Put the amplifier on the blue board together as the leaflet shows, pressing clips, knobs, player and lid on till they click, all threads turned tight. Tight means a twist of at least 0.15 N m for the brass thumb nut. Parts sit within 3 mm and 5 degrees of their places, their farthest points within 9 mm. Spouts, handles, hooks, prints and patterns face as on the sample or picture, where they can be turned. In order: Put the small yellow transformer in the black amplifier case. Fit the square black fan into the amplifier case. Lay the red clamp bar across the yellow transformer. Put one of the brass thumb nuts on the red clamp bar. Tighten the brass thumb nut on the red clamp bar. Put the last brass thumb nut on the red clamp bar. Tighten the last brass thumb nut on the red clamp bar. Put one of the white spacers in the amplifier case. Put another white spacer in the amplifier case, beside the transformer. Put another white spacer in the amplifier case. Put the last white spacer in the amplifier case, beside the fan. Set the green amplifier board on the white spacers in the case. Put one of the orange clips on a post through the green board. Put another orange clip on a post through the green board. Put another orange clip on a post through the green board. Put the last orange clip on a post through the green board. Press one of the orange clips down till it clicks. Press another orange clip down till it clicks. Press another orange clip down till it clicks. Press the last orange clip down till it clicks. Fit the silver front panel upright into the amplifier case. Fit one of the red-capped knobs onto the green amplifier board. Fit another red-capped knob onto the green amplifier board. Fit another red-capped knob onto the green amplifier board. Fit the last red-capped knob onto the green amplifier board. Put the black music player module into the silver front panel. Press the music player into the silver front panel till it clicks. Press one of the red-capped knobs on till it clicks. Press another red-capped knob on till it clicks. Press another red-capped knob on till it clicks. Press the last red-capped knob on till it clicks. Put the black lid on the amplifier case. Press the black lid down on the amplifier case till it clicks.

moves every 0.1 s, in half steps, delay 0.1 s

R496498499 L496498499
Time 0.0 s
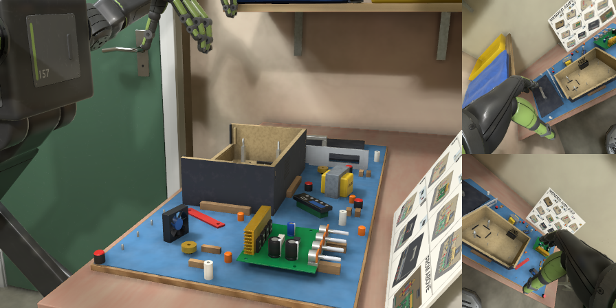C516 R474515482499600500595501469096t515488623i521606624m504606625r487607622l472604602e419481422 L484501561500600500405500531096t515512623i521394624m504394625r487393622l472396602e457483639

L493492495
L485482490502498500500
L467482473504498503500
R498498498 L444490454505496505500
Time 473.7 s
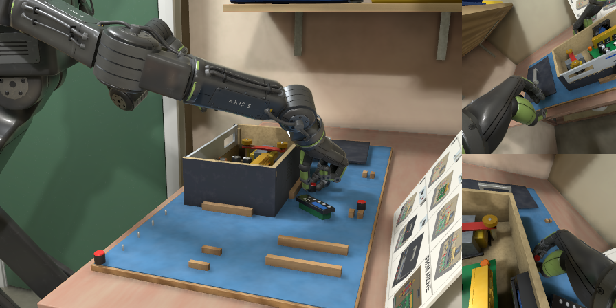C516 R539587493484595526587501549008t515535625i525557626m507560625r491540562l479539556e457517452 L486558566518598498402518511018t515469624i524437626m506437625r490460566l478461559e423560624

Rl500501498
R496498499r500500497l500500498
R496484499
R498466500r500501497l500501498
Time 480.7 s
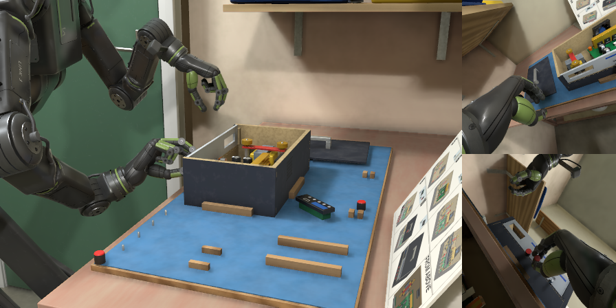C516 R477579508599514491517412545008t515535624i524557626m506559626r490542558l479541553e410549441 L486558566518598498402518511018t515469624i524437626m506437625r490460566l478461559e422559624

R500498500499498496500
R498500500497496493500
R496502499495492491500
R498502500496490487500
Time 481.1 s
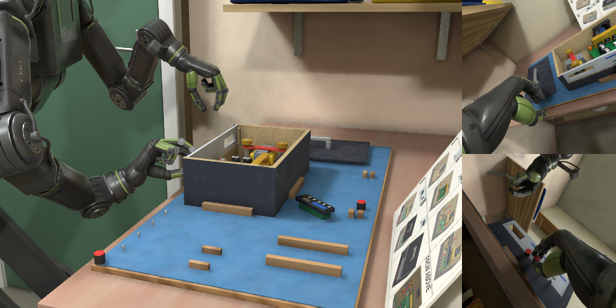C516 R477579507599510493512412546008t515535624i524557626m506559626r490542558l479541553e411548441 L486558566518598498402518511018t515469624i524437626m506437625r490460566l478461559e422559624

R498500500496488487500
R498500500496488487500
R498502498494490487500
R500502500495492489500
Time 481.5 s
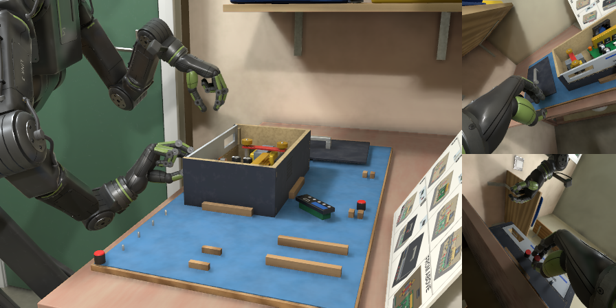C516 R477580507600501502500413550008t515535624i524557626m506559626r490542558l479541553e413548442 L486558566518598498402518511018t515469624i524437626m506437625r490460566l478461559e422559624

R502500498497494492500
R504498499499496496500
R504498499498498498500
R504498499
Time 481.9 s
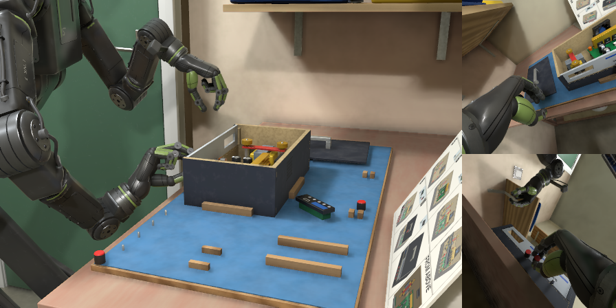C516 R478580507600496506494414551008t515535624i524557626m506559626r490542558l479541553e414548442 L486558566518598498402518511018t515469624i524437626m506437625r490460566l478461559e422559624

hold
R502498500
hold
hold
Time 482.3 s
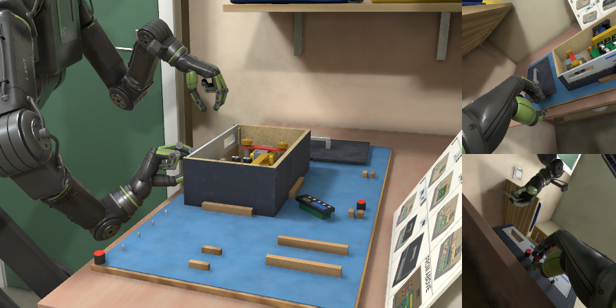C516 R479580506600496506493415552008t515535624i524557626m506559626r490542558l479541553e414548442 L486558566518598498402518511018t515469624i524437626m506437625r490460566l478461559e422559624

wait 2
R500498500
R504498499
R508498497
R506498499
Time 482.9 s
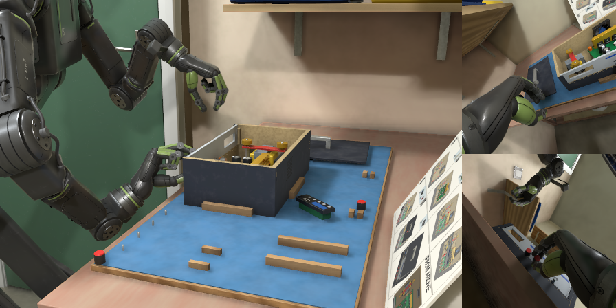C516 R479580506600496506493415551008t515535624i524557626m506559626r490542558l479541553e415548442 L486558566518598498402518511018t515469624i524437626m506437625r490460566l478461559e422559624

R504498501
hold
hold
R502498500t502509498m500495497
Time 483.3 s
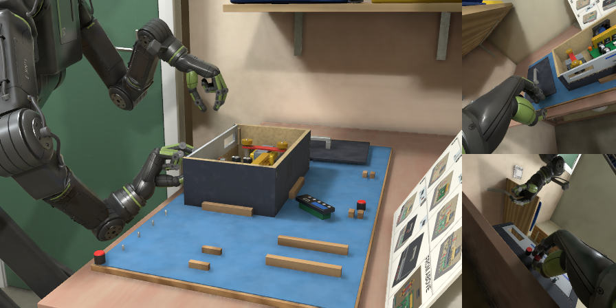C516 R480580506600496506493415552008t515535624i524557626m506560626r490542558l479541553e415548442 L486558566518598498402518511018t515469624i524437626m506437625r490460566l478461559e422559624

R504498499t501507498i499494498m500496498
R504498499t500502500i500498500m500499500
Rt500499500i500501500m500501501
Rt500496500i499503500m500503500
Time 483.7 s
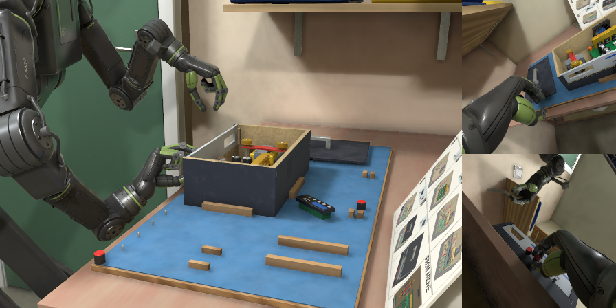C516 R480580506600496506493415552009t515535625i525558627m507560626r490542558l479541553e415548442 L486558566518598498402518511018t515469624i524437626m506437625r490460566l478461559e422559624

Rt500495500i500505500m500505500
R502498500t500492500i499510499m500507499r500500502l500500502
Rt500491500i499506499m500504499
Rt500491500i499502499m500501499r500497504l500499505
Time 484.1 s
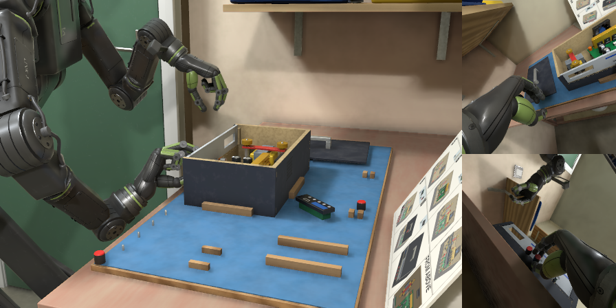C516 R481580506600496506493415552020t515531624i524566626m507566626r490542559l478541554e415548442 L486558566518598498402518511018t515469624i524437626m506437625r490460566l478461559e422559624

R500498502t500492501r500497504
R491498505t499493501m500499500l501499504
R483498508t499491501i500502500m500502500r500500502l500500502
R474494511t499497500i500502500m500502500l500500501
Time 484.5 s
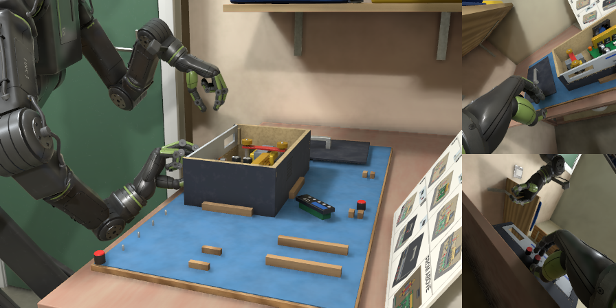C516 R480580506600496506493415552028t515523624i524566625m507566625r490539563l479539559e414548442 L486558566518598498402518511018t515469624i524437626m506437625r490460566l478461559e422559624

R472486512502500500500t500503500r500501501
R472470510504502503500r500501501
R479452509505504507500r500501501
R493432503510506512500t500502500r500500501
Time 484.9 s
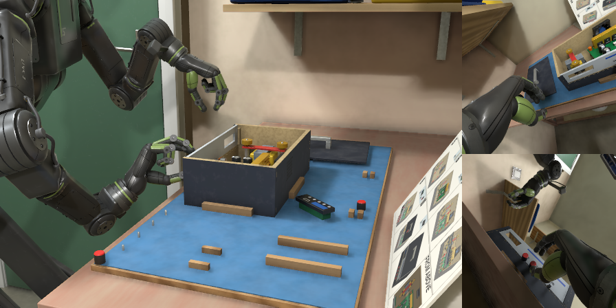C516 R474575508600497504495414550029t515524624i524568625m507568625r490540565l478539559e412546439 L486558566518598498402518511018t515469624i524437626m506437625r490460566l478461559e423559624

R509422495516508516500
R526430488519510523500
R541444484523512525500e511474481
R549458481525514526500
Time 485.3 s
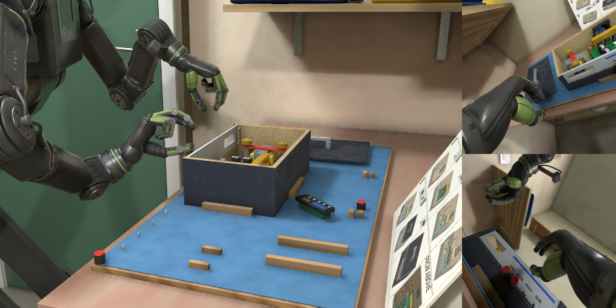C516 R478562506599512498512409539027t515526624i524568625m507568625r490540566l478539559e412539433 L486558566518598498402518511018t515469624i524437626m506437625r490460566l478461559e423559624

R554468477523514525500
R558474476523514525500
R560478474523514525500
R562484472525514526500
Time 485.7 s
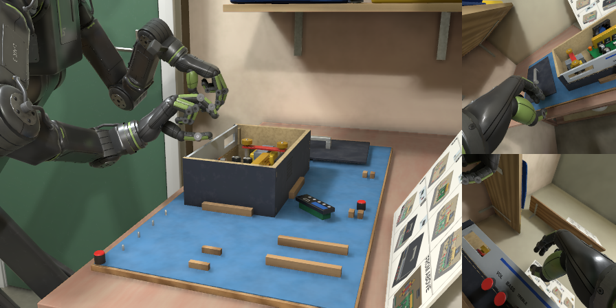C516 R490556501594532491533408520027t515526624i524568625m507568625r490540566l478539559e415536432 L486558566518598498402518511018t515469624i524437626m506437625r490460566l478461559e423559624

R564488473525514526500
R567490471523514525500
R567490471522514527500e532484501
R567492471524514528500e534482501
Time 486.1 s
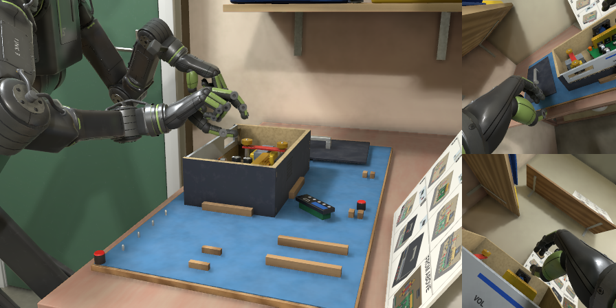C516 R505555494585552489552414500027t515526624i524568625m507568625r490540566l478539559e420534432 L486558566518598498402518511018t515469624i524437626m506437625r490460566l478461559e423559624

R569494469525514526500
R569498469523514525500
R567498469522514527500
R567498469524514528500
